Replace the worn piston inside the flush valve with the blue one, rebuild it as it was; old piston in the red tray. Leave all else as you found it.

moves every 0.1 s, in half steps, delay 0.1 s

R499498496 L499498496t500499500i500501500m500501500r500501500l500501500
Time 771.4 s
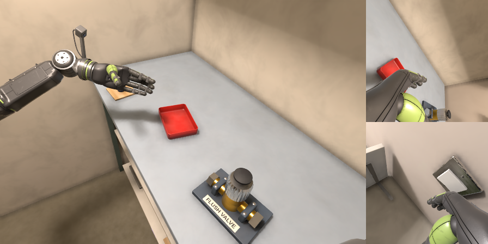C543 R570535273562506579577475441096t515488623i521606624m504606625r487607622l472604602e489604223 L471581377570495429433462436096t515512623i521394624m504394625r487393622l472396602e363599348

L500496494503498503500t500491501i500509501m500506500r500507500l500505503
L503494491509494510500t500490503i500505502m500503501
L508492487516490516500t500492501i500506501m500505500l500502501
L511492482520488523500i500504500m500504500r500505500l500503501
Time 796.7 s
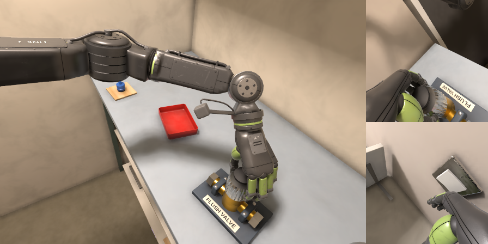C543 R570536273562507579577475442096t515488623i521606624m504606625r487607622l472604602e489604223 L539607316500600501462499593051t514486624i521419625m504420625r488423622l473421609e462551354

L496494495500424500500t505468492i499522496m501511498r500504500l500504500
L498494492500430500500m501512498
L498494492498436501500t506468492
L496494493498440501500
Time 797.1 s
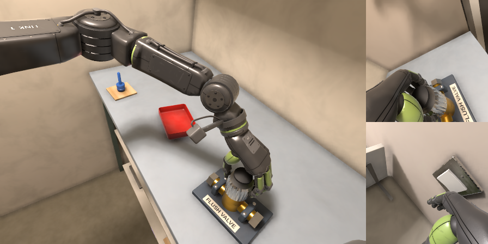C543 R570536273562507579577475442096t515488623i521606624m504606625r487607622l472604602e489604223 L538607316500600501420499560051t513485624i521419625m504420625r488426622l473424609e454544364

Re499500503 L496494493500438500500e502486499
L496496493500434500500e505526494
L496496493500430500500e505550490
L496496493501420502500e521542473
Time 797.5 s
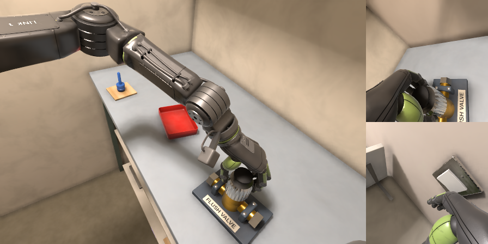C543 R570535273562506579577475441096t515488623i521606624m504606625r487607622l472604602e489604223 L538607316500600500400500509050t513485624i521419625m504420625r488427622l473425609e454545365

L496496493501408502500t508468492
L498496492503404501500
L498496492503404501500
L498498494501402502500e549510422
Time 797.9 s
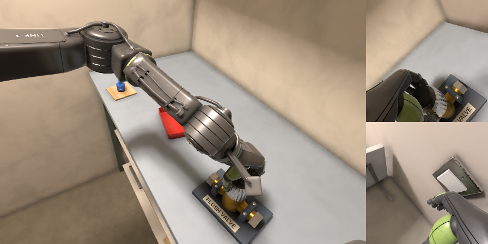C543 R570535273562506578577475441096t515488623i521606624m504606625r487607622l472604602e489604223 L538607316500600500414500450050t515485624i521419625m504420625r488427622l473425609e459548358

L496498495501402502500e547504416
L496498495501402502500e546500408
L497498497501406502500
L497498497501426502500
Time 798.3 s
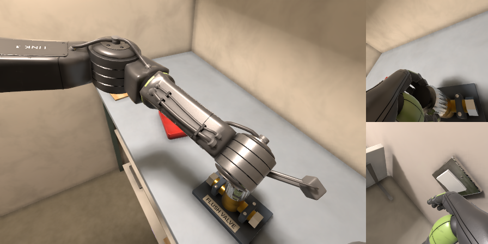C543 R570536273562506578577475441096t515488623i521606624m504606625r487607622l472604602e489604223 L538607316501600500477501403050t517485624i521419625m504421625r488427622l473425609e470550337

L497498499499448503500t502468492
L496498499499472503500
hold
hold
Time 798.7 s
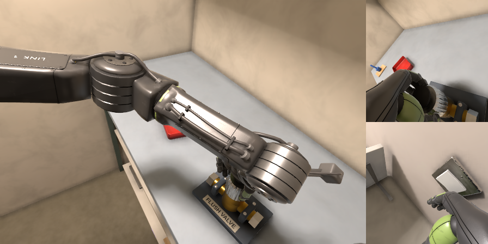C543 R570536273562506578577475441096t515488623i521606624m504606625r487607622l472604602e489604223 L538606316500600500501500400050t517485624i521419625m504421625r488427622l473425609e472551330

hold
Lt501482497i499513499m500506499
L496498499500504500500t500498500i500501500m500501500
L496498499500512500500t500502500i500498500m500498500r500498500l500498500
L498498501498526501500t500504500i500496500m500496500r500495500l500495500
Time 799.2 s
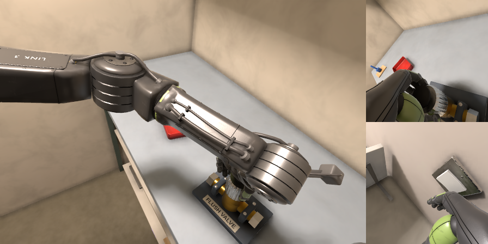C543 R570536273562506579577475441096t515488623i521606624m504606625r487607622l472604602e489604223 L538606315500600501497501400053t518486625i522417625m504420626r488427622l473424609e472551330

L500498500497558499500t499511500i500492500m500491500r500487500l500489500
L500498500499590498500t498509500i500491500m500491500r500487500l500490500e470484585
L499496503499604498500t498505500i499495500m500495500
L497496503499606498500i499502500m501500500
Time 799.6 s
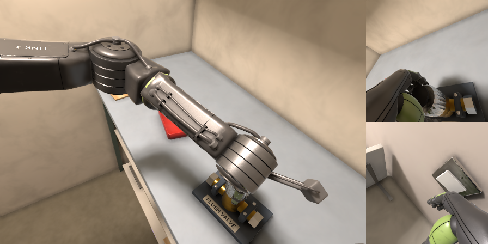C543 R570536273562506579577475442096t515488623i521606624m504606625r487607622l472604602e489604223 L538607315500600500442500419071t516495625i521408625m503410626r487413622l472413610e467548346

L498496501499608498500t499499500l500498500e452484582
L498496501499606498500i500504500l500497499
L498494501499596498500
L500496500499590498500e468484539
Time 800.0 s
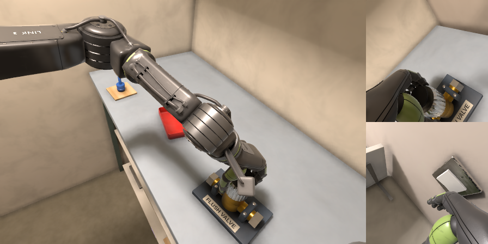C543 R570536273562506579577475442096t515488623i521606624m504606625r487607622l472604602e489604223 L538607315499600501403500475068t515495625i521412625m504412626r488412622l472410609e459546359

L500498500497582499500
L501496502497572499500
L501496504499566498500
L503496503499566498500
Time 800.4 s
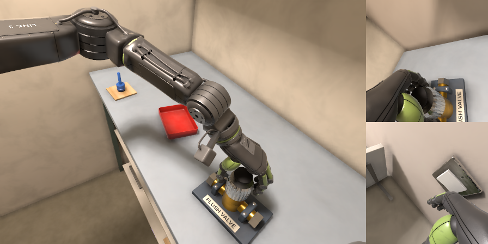C543 R570536273562506578577475441096t515488623i521606624m504606625r487607622l472604602e489604223 L538607315500600501408499540067t515495625i521412625m504412626r488412622l472410609e453545365

L501498502500568500500
L498500501500568500500e514526479
L497498499499572498500
L499498498501580497500
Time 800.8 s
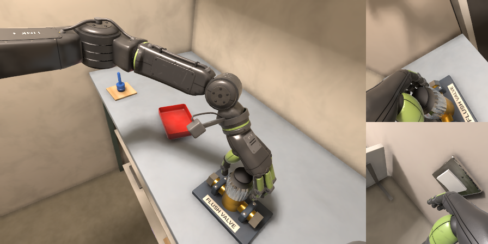C543 R570536273562507578577475441096t515488623i521606624m504606625r487607622l472604602e489604223 L538607316499600500435499576067t515495625i521412625m504412626r488412622l472410609e455549363

L499500498502586499500
L497498499500578500500
L497498499499564498500
L496498499499546498500
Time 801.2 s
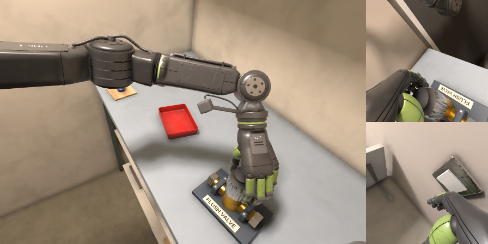C543 R570536273562507578577475441096t515488623i521606624m504606625r487607622l472604602e489604223 L539607315500600500488500599067t515495625i521412625m504412626r488412622l472410609e464552349

L496498499500522500500
L494498502502506499500
hold
hold
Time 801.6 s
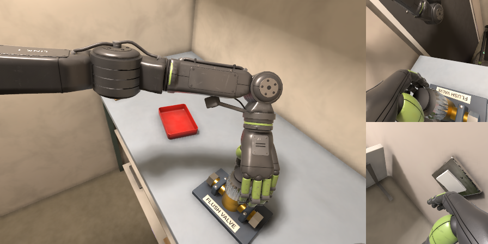C543 R570536273562506578577475441096t515488623i521606624m504606625r487607622l472604602e489604223 L539606315500600500504500600067t515495625i521412625m504412626r488412622l472410609e470551339

L496498501500496500500t500490500i500510500m500511500r500510500l500513501
L496498499500494500500t500489500i500512500m500512500r500511500l500514501
L496498501500486500500t500489500i500512500m500512500r500512500l500512500
L498498501500474500500t500499500i500499500m500499500r500503500l500501499e479500540
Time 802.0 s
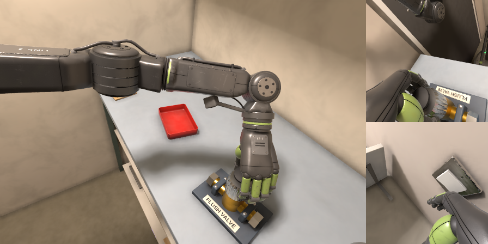C543 R570536273562506579577475441096t515488623i521606624m504606625r487607622l472604602e489604223 L539606315500600500498500600053t515489625i521421626m504422626r488423622l472423609e468552342

L496496501500452500500t501486498i500504499m500500499
L496496501500432500500t502473495i499511498m500503498l500497500
L496496499500424500500t503468493i499516498m500507498e450490574
L497494497498422501500i499517498m500508498e460468559
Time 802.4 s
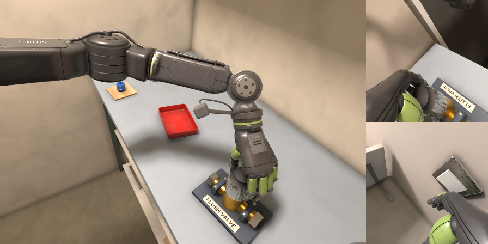C543 R570536273562507579577475442096t515488623i521606624m504606625r487607622l472604602e489604223 L539607316500600501454499589051t514486624i521419625m504420625r487423622l472421609e459551358

L496494495498424501500t504468492i499522496m500513497r500505500l500505500
L496494495500430500500
L496494493500436500500
L496494493498438501500
